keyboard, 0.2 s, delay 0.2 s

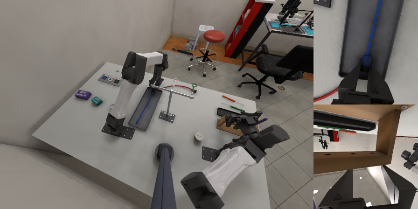R 426 519 269, 2 16 99, -97 25 -2, 75. L -27 611 497, -15 95 -28, -94 -4 35, 21. Camera 1432, 0 84 54, 100 0 0

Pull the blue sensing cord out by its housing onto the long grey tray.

L> z35
